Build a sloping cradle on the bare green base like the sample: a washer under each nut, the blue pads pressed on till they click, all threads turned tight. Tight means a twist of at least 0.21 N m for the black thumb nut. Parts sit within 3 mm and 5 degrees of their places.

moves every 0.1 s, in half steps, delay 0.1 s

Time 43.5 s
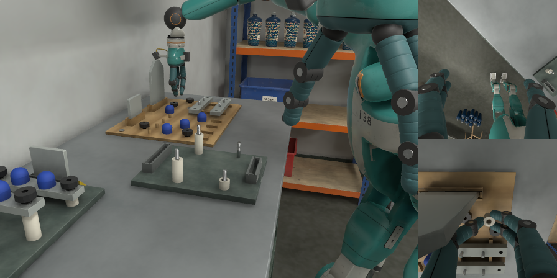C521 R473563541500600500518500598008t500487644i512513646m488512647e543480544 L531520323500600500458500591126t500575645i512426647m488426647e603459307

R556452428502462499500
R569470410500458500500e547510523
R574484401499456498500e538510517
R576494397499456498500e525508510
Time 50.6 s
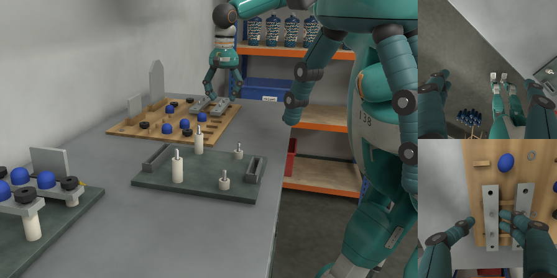C521 R510562517500600500403500526042t500469646i512529646m488529646e572483555 L531520323500600500458500591126t500575645i512426647m488426647e603459306

R498504519
hold
R500500500
hold
hold
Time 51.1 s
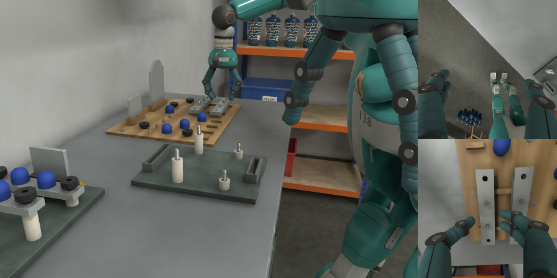C521 R510562522500600500403500526042t500469646i512529646m488529646e574483555 L531520323500600500458500591126t500575645i512426647m488426647e603459306

R499508498
R501520497
R501528497
R502528499
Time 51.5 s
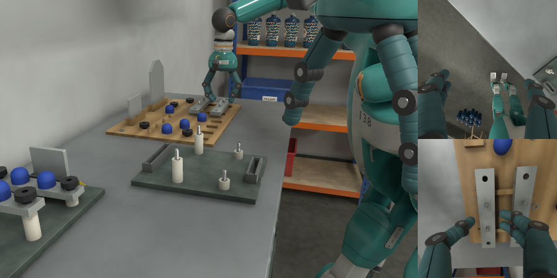C521 R510565522500600500403500526042t500469646i512529646m488529646e573483555 L531520323500600500458500591126t500575645i512426647m488426647e603459306

R500524500
R500518500
hold
R500502500
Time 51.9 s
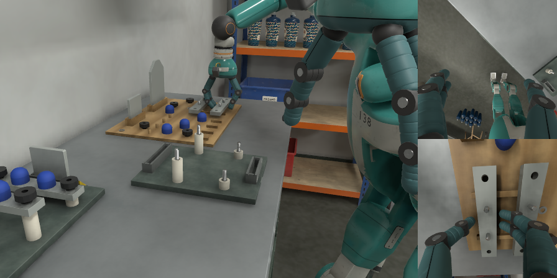C521 R510570522500600500403500526042t500469646i512529646m488529646e571483555 L531520323500600500458500591126t500575645i512426647m488426647e603459306

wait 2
Rt500505500i500496501m500496501
hold
Rt500505500i500496500m500495500
Rt500505500i500495500m500494500
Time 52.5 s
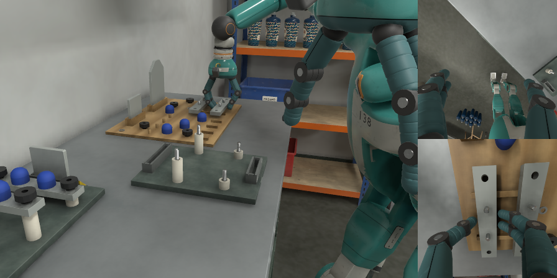C521 R510570522500600500403500526035t500473646i512526647m488526647e571482555 L531520323500600500458500591126t500575645i512426647m488426647e603459306

Rt500501500i500499500m500498500
Rt500506498i500494499m500495499
Rt500514495i500489497m500489496
Rt500521491i500483494m500483494
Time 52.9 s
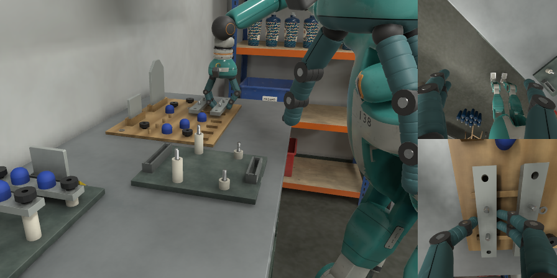C521 R510570522500600500403500526029t500476645i512523647m488523647e571482555 L531520323500600500458500591126t500575645i512426647m488426647e603459306

R500490500t500520492
R501470497m500484495e511506504
R500456482i500484495e508506503
R499450458t500520493e493502499
